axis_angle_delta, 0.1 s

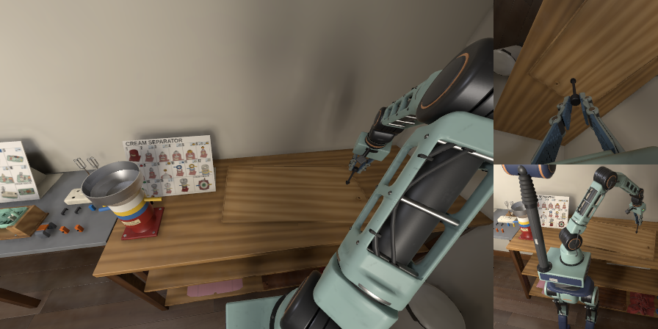R 498 -390 249, 28 -20 -94, 60 80 0, 20. Base. Camera 3 126 760, 74 -8 -67, -11 -99 0

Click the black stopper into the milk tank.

position: 0.1 5.2 1.7; rotation: 0.11 0.09 0.99 5.1; gripper: 0.0
base: 0.0 0.0 0.0
